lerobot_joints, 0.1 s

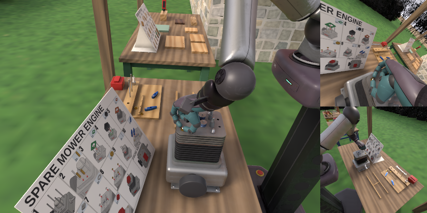R joints -6 59 51 99 95 -80 -35, 479 226 216, 0 0 -100, 63 -77 0, 1, tips 17 35 107, 19 58 108, 7 44 67, -10 41 59, -21 41 54. Torso joints 785. Base. Camera 527 687 628, 4 -81 -59, -100 -6 3
{"j1.pos": -5.7, "j2.pos": 59.3, "j3.pos": 51.2, "j4.pos": 99.5, "j5.pos": 95.5, "j6.pos": -80.5, "j7.pos": -35.2, "grip.pos": 1, "thumb_x.pos": 17.3, "thumb_y.pos": 34.6, "thumb_z.pos": 106.6, "index_x.pos": 19.4, "index_y.pos": 57.8, "index_z.pos": 108.4, "middle_x.pos": 6.6, "middle_y.pos": 43.9, "middle_z.pos": 66.8, "ring_x.pos": -10.0, "ring_y.pos": 41.5, "ring_z.pos": 59.5, "little_x.pos": -21.4, "little_y.pos": 40.6, "little_z.pos": 53.8, "t1.pos": 784.6, "forward.pos": 0.0, "left.pos": 0.0, "turn_left.pos": 0.0}

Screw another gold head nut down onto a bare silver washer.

{"j1.pos": -5.8, "j2.pos": 59.4, "j3.pos": 51.1, "j4.pos": 99.3, "j5.pos": 95.5, "j6.pos": -80.5, "j7.pos": -35.2, "grip.pos": 0, "thumb_x.pos": 20.3, "thumb_y.pos": 50.6, "thumb_z.pos": 97.6, "index_x.pos": 21.4, "index_y.pos": 40.8, "index_z.pos": 97.4, "middle_x.pos": 6.6, "middle_y.pos": 44.7, "middle_z.pos": 66.1, "ring_x.pos": -10.0, "ring_y.pos": 42.3, "ring_z.pos": 58.7, "little_x.pos": -21.3, "little_y.pos": 40.5, "little_z.pos": 53.0, "t1.pos": 784.6, "forward.pos": 0.0, "left.pos": 0.0, "turn_left.pos": 0.0}
